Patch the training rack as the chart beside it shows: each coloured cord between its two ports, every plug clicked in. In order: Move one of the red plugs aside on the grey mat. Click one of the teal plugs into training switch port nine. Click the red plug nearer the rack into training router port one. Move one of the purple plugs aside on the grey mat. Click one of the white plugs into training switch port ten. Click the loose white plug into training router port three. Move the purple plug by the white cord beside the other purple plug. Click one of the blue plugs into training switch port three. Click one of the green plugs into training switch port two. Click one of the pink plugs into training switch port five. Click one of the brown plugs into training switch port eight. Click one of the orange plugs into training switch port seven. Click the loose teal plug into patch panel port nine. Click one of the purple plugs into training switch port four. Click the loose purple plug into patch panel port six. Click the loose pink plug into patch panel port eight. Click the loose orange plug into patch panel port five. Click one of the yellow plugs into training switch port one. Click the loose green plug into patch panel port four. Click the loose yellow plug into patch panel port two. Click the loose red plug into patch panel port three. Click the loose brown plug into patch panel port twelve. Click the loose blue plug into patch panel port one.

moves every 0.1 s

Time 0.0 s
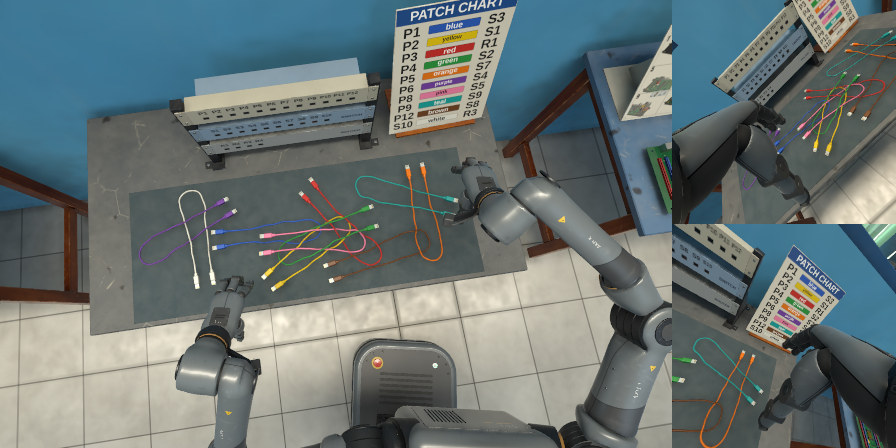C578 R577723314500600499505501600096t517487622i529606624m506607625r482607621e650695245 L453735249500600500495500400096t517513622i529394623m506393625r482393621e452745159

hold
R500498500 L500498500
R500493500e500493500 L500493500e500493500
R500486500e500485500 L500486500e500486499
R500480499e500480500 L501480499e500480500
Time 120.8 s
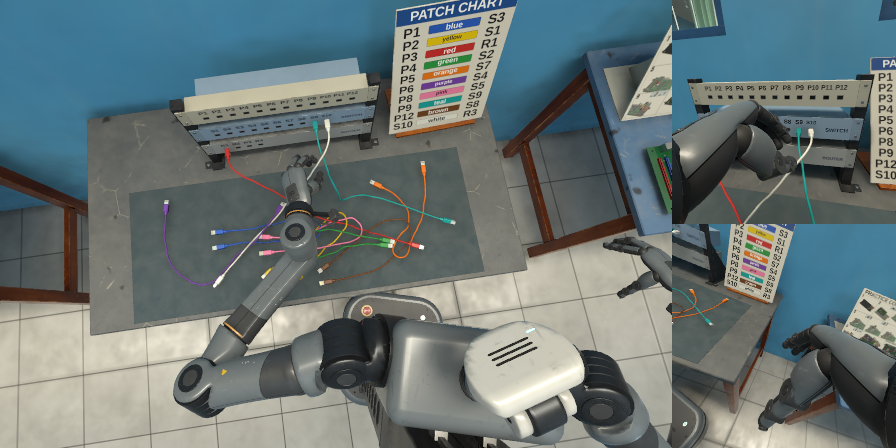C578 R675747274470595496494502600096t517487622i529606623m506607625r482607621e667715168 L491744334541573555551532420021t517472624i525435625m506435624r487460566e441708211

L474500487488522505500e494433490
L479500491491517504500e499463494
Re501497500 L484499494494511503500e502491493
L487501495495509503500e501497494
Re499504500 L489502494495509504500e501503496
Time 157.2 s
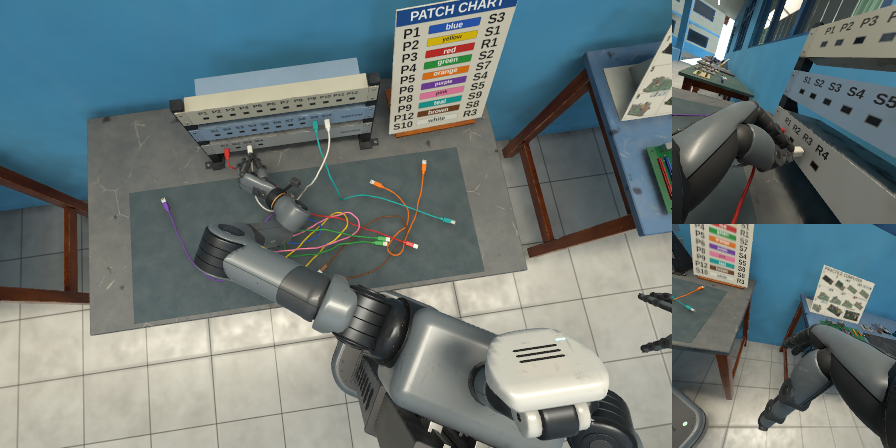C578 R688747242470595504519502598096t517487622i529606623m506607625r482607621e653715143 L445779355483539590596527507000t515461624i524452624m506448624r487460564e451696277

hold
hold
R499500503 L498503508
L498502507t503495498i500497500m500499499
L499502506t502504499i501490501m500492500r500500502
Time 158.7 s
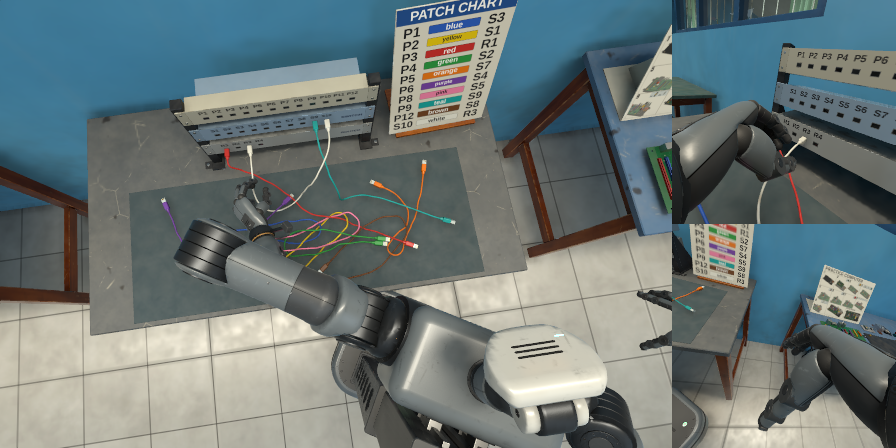C578 R688747244470595504519502598096t517487622i529606623m506607625r482607621e653715143 L454768327520560578585529456020t516472623i525435624m506435624r487460567e455665272

L530516478490524507500
L522529485490524507500
L512538493492522507500
L505537498494515506500
R500500501 L501530500497508503500
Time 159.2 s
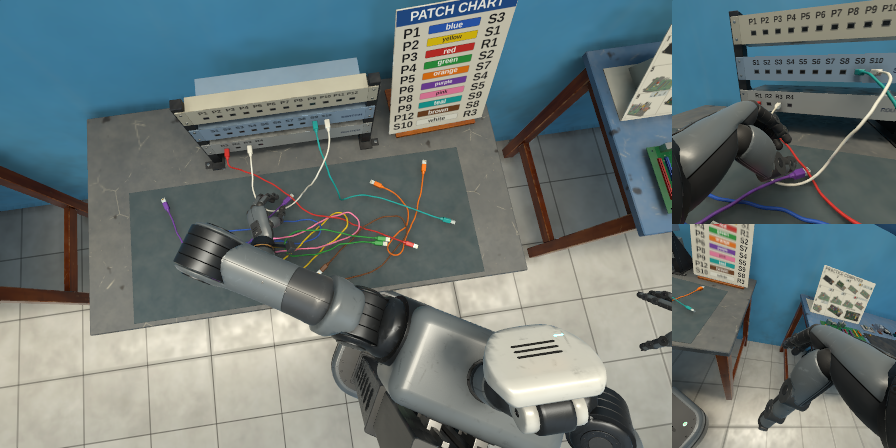C578 R688747244470595504519502598096t517487622i529606623m506607625r482607621e653715143 L464784321537573558560529426020t516472623i525435624m506435624r487460567e452672272

L500519500
L500510499
hold
hold
hold
L502502505500503500500
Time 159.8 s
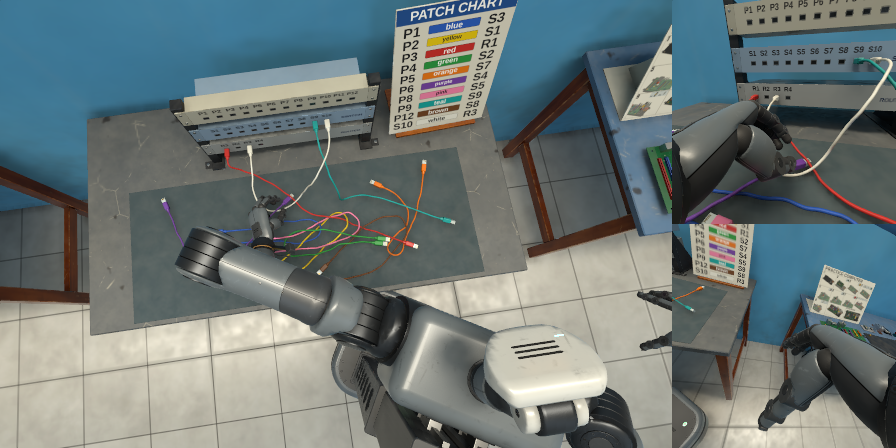C578 R688747244470595504519502598096t517487622i529606623m506607625r482607621e653715143 L464788321538573557559529425020t516472623i525435624m506435624r487460567e450677271

L504505511501507500500
L505508515502509499500
L505511515501510499500
L505513511501508499500
L503512506
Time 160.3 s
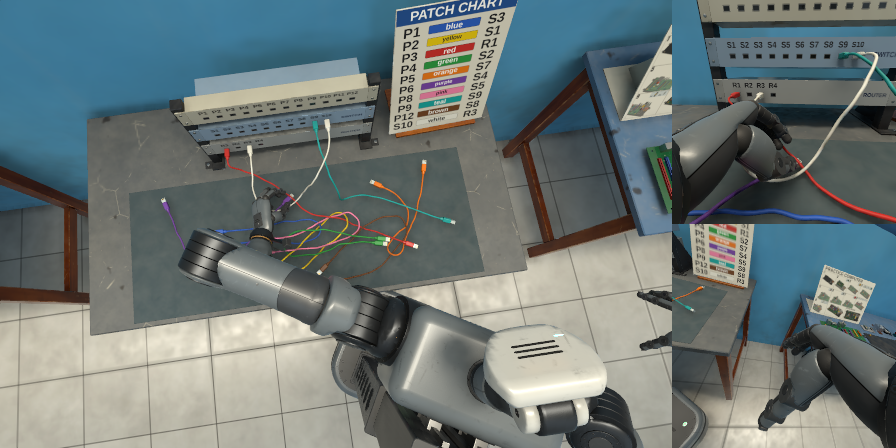C578 R688747244470595504519502598096t517487622i529606623m506607625r482607621e653715143 L467793328547571553547530417020t516472623i525435624m506435624r487460567e449684272

L501509502500501500500
L500506501
L500506500
L501507499
L501507499
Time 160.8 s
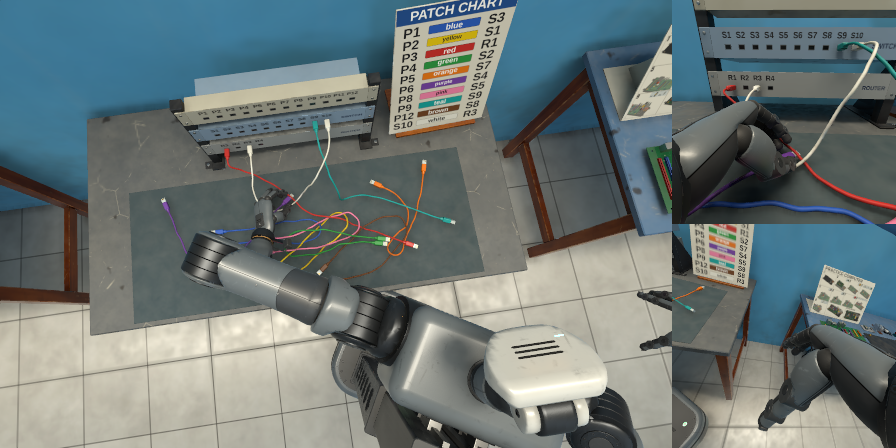C578 R688747244470595504519502598096t517487622i529606623m506607625r482607621e653715143 L467797328548571552547530417020t516472623i525435624m506435624r487460567e449688272

L501506499
L501504499
Lt500501501
L500502500
Lt500503501
hold
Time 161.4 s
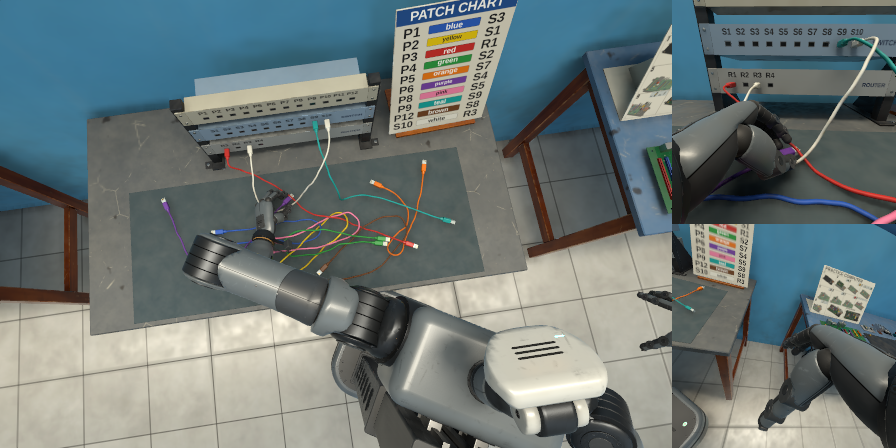C578 R688747244470595504519502598096t517487622i529606623m506607625r482607621e653715143 L467799327548571552547530417018t518469623i525435624m506435624r487460567e448690271

Lt499504501
Lt499500501i500502500m500502500
L501502501t499497500i500504500m500505500
L501503501t499496500
L501503502t499496500i500504500m500505500
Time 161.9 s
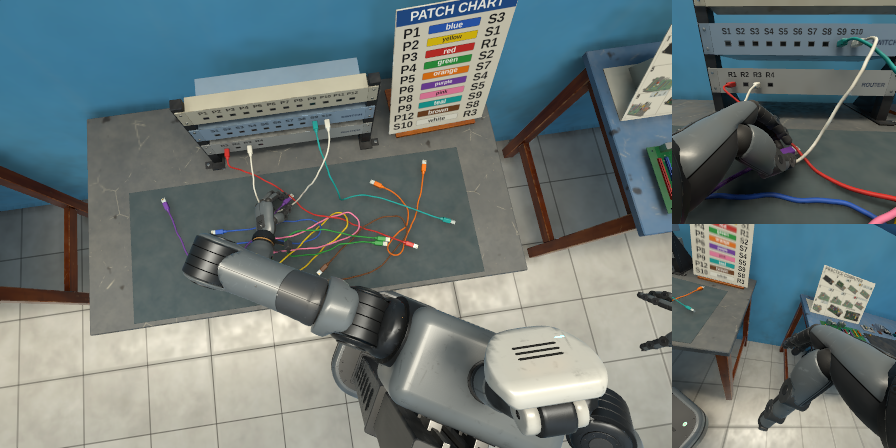C578 R688747243470595504519502598096t517487622i529606623m506607625r482607621e653715143 L467799327548571552547530417012t518467623i525438624m506439624r487460567e448690271

L501503503t499496500i500504500m500505500
L501503503t499496500i500504500m500499500
Lt499501500i500505500m500499500
Li500505500
Li500505500
